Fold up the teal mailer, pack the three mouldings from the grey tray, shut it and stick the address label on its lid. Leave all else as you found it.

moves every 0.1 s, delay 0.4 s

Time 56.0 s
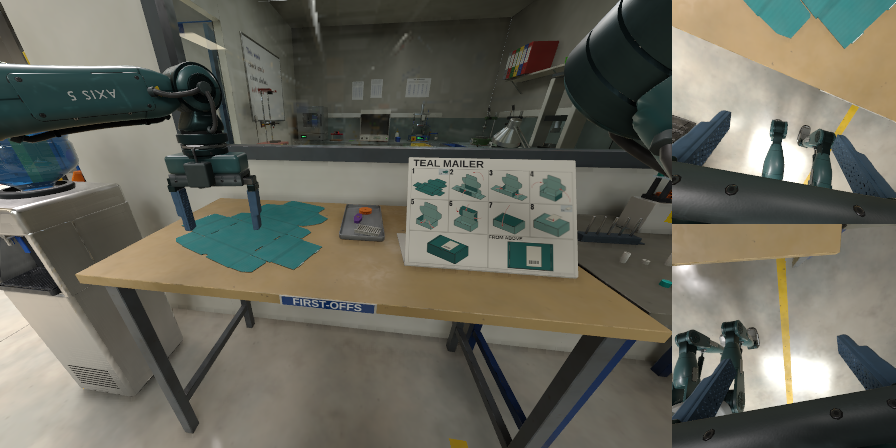C525 R616528302501600500600499504110e544487290 L445544346499600501600500503110e401501286 E498525

hold
R500498500 L500498500
R500494500e500494500 L500494500e500494500
R500489500e500488500 L500488500e500488500
R500483500e500483500 L500483500e500482500
R500478500e500480500 L500479500e500480500
R500473500e501477499 L500474500e501477500
R500475500e501478499 L500475500e501478500
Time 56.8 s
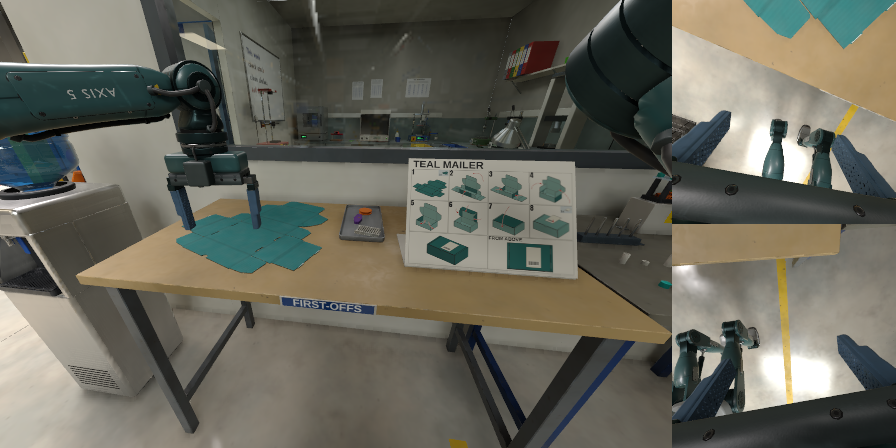C525 R616528302501600499600499504110e544488290 L445543346499600501600500504110e401501286 E498525

R500478500e500479500 L500478500e501479500
R500480500e500480500 L500480500e500480500
R500481500e500480500 L500481500e500480500
R500481500e500480500 L500480500e500480500
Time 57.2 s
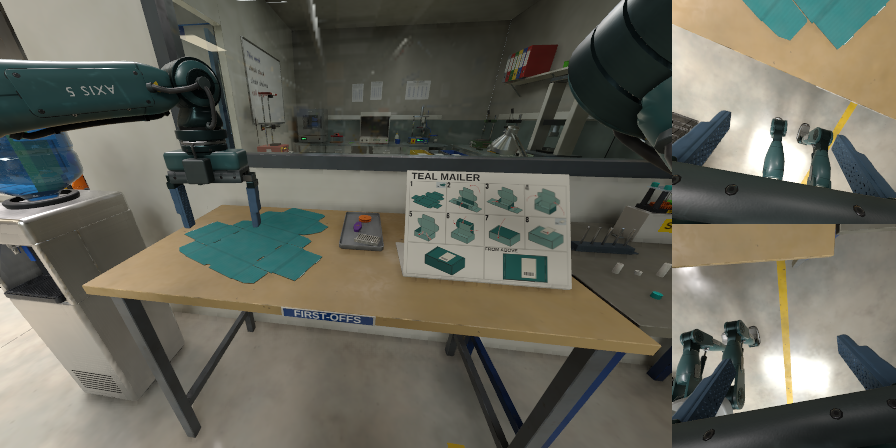C525 R616526302501600500600499504110e544488290 L445542346499600501600501504110e401501286 E498525

R500481500e500480500 L500480500e500480500
R500480500e500480500 L500480500e500480500
R500481500e500481500 L500481500e500481500
R500480500e500480500 L500480500e500480500
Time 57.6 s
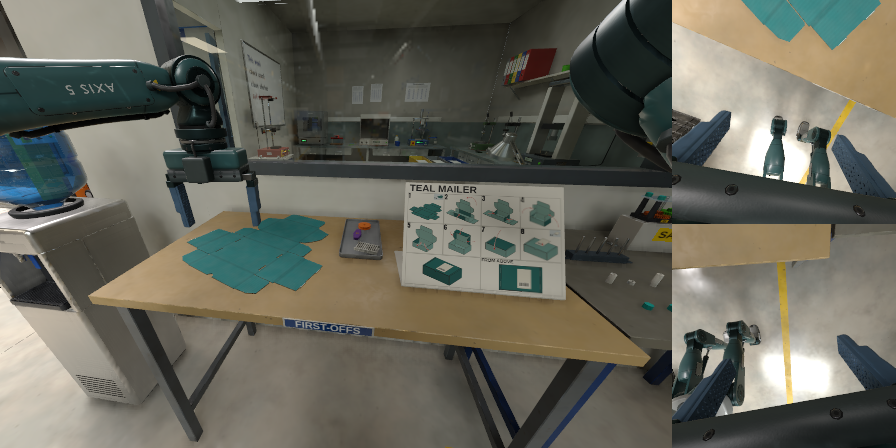C525 R616526302501600500600499504110e544488290 L445542346499600501600501504110e402501286 E498525

R500480500e500480500 L500480500e500480500
R500480500e500480500 L500481500e500480500
R500482500e500481501 L500482500e499481500
R500481500e500480500 L500480500e500480500
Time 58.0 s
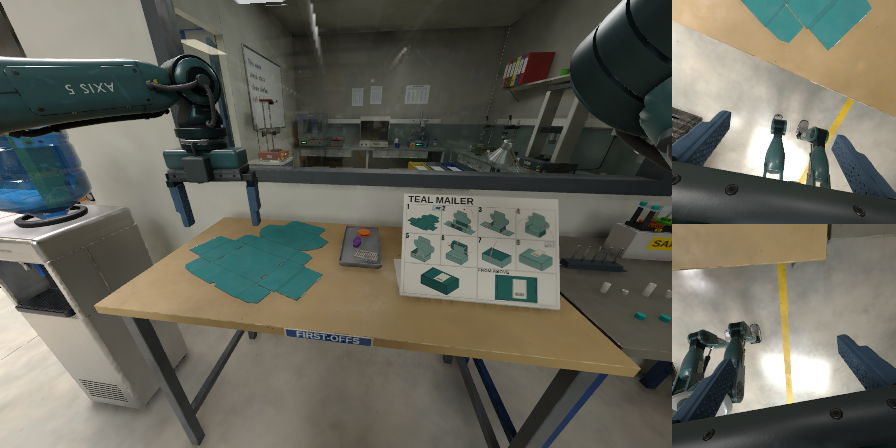C525 R616526302501600500600499504110e544488290 L445542346499600501600501504110e402501286 E498525

R500480500e500480500 L500480500e500480500
R500480500e500480500 L500480500e500480500
R500483500e499481501 L500483500e499481500
R500488500e499482501 L500488500e498483500
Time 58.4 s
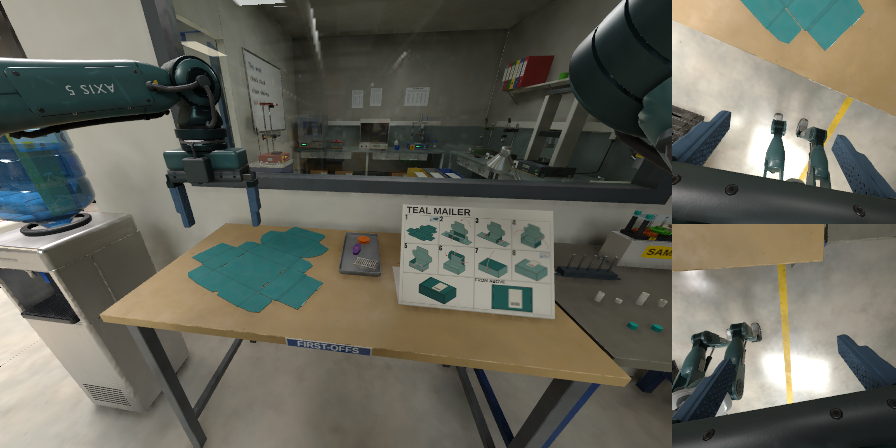C525 R616526302500600500600500504110e544488290 L445542346499600501600501504110e402501286 E498525

R500494500e499490501 L500494500e498490500
hold
hold
hold
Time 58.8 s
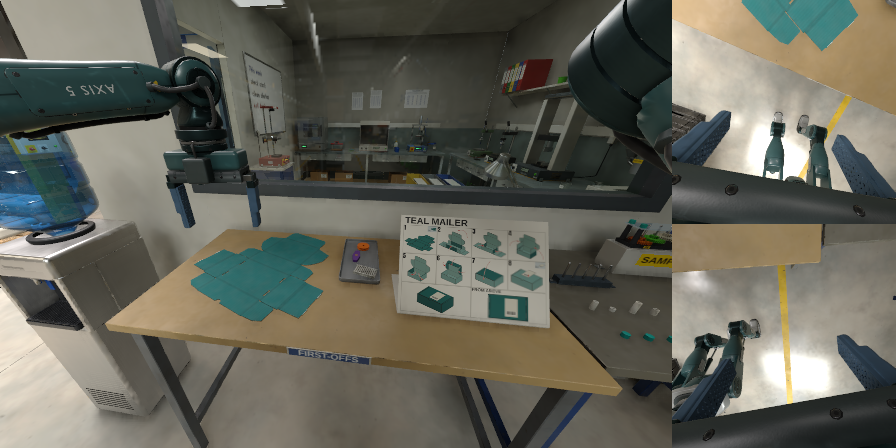C525 R616527302501600500600499504110e544488290 L445543346499600501600501504110e401501286 E498525

L500499500
R500499500
hold
R501500499499500499500
R503500496498499499500
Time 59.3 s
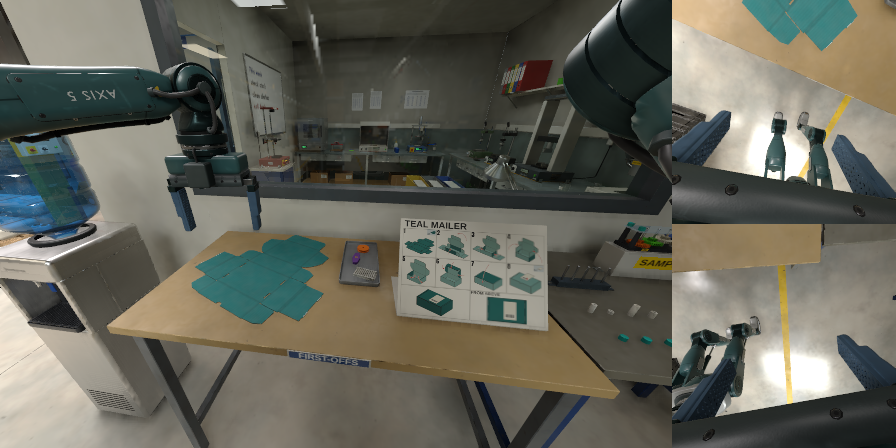C525 R616528302501600499600499504110e543487290 L445544346500600501600500504110e401501286 E498525

R505500494496498498500e501505505
R508500492494497497500e502508509
R509500490493496496500e502510510
R510499487491495495500e502511511
R511498484489494495500e502514513
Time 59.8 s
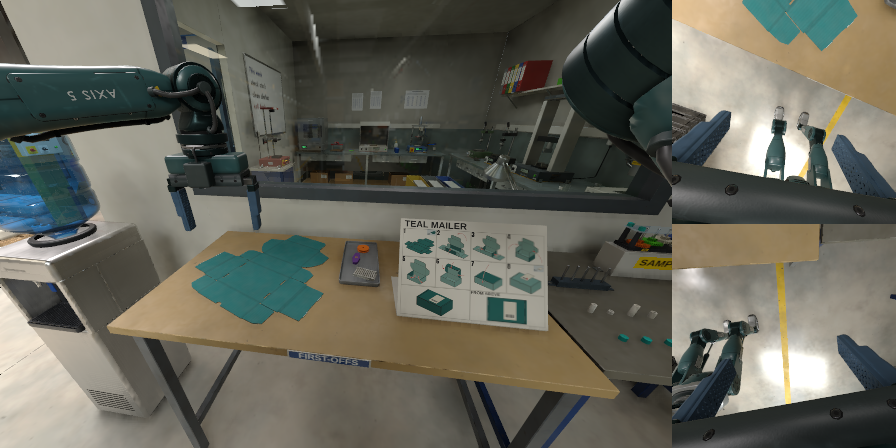C525 R617528301502600498600498505110e544488290 L445544346499600501600501504110e401501286 E498525

R511496483487494495500e503516514
R512494482485493495500e503518515
R511491480483492495500e503521517
R510488479481491495500e503525518
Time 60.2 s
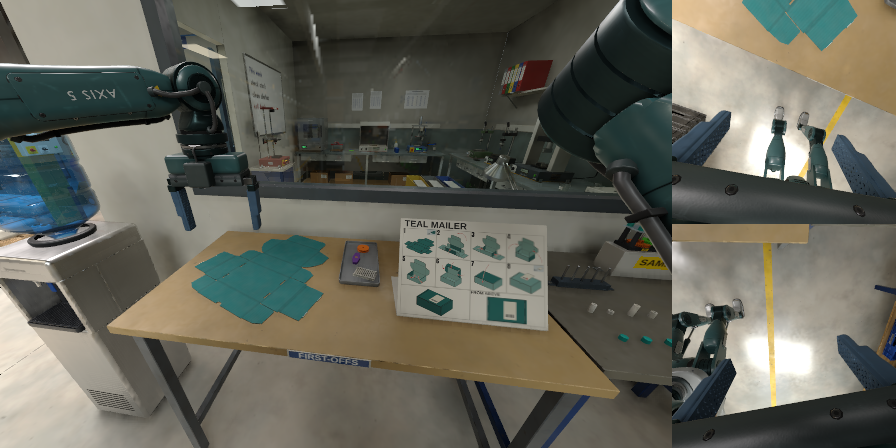C525 R621528296509599486599493512110e544492294 L445544346499600501600501504110e401501286 E498525

R508484479478491495500e503528518
R506480481476491496500e504530517
R502476483474492497500e504531516
R498472486471492498500e505536516
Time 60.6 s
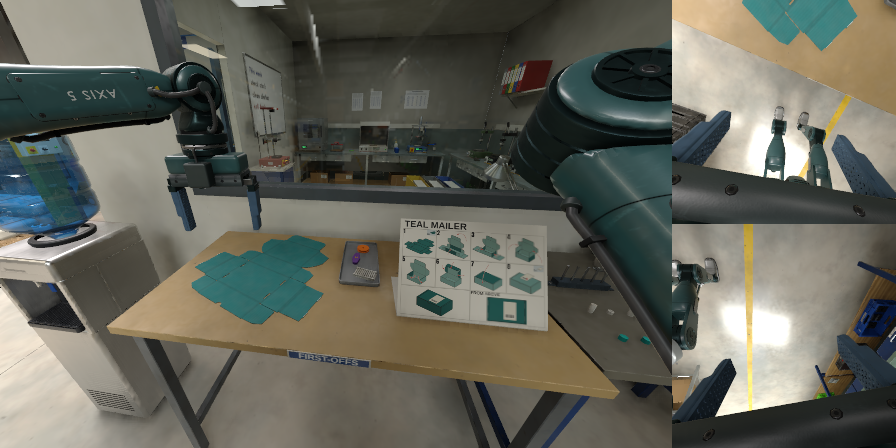C525 R626525288519592465596490525110e546500301 L445544346499600501600501503110e401501286 E498525

R494468490469493500500e505539515
R488465496467494501500e507542514
R482463502465496503500e505543511
R475463510464498504500e504547508
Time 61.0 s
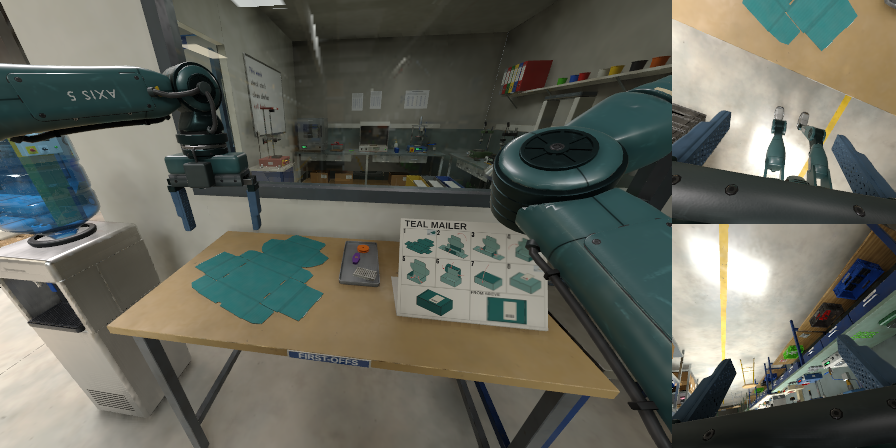C525 R628515280530573438591497540110e547512308 L445544346499600501600501504110e401501286 E498525

R467463518463500505500e507549506
R461467527463503505500e507552502
R453473536462506505500e507552499
R446481545462510505500e506554494
